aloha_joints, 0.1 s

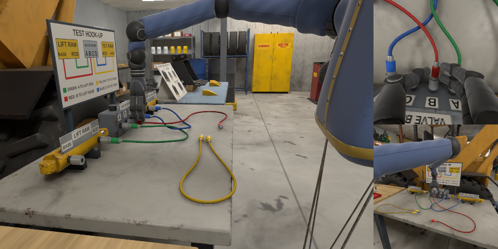R joints 107 35 -119 89 -71 14 43, 857 -266 79, 0 0 -100, -18 98 0, 20, tips 0 -23 175, 15 19 177, -15 20 177. Torso joints 679. Base. Camera 331 758 354, 28 -92 -27, -96 -28 -2
[1.864, 0.606, -2.079, 1.554, -1.237, 0.236, 0.747, 0.13, 0.000, -0.023, 0.175, 0.015, 0.019, 0.177, -0.015, 0.020, 0.177, 0.679, 0.000, 0.000, 0.000]

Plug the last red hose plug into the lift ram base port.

[1.917, 0.670, -2.064, 1.673, -1.246, 0.179, 0.753, 0.16, 0.000, -0.024, 0.176, 0.015, 0.023, 0.177, -0.015, 0.022, 0.177, 0.680, 0.000, 0.000, 0.000]
